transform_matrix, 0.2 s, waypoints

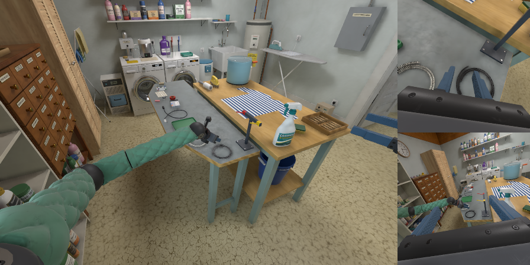R 656 -287 1251, 58 81 -7, 81 -59 -2, 110. L 945 177 875, 67 -35 -65, -45 -89 1, 40. Camera 146 26 1508, 77 25 -59, 31 -95 0
right matrix: 0.062 0.809 0.584 0.656 0.044 -0.587 0.808 -0.287 0.997 -0.025 -0.072 1.251; gripper: 0.110
left matrix: 0.588 -0.449 0.673 0.945 -0.283 -0.893 -0.349 0.177 0.758 0.015 -0.652 0.875; gripper: 0.040

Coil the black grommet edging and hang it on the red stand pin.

right matrix: 0.061 0.809 0.584 0.656 0.044 -0.587 0.808 -0.288 0.997 -0.024 -0.071 1.251
left matrix: 0.600 -0.480 0.640 0.955 -0.331 -0.877 -0.347 0.169 0.728 -0.003 -0.685 0.842
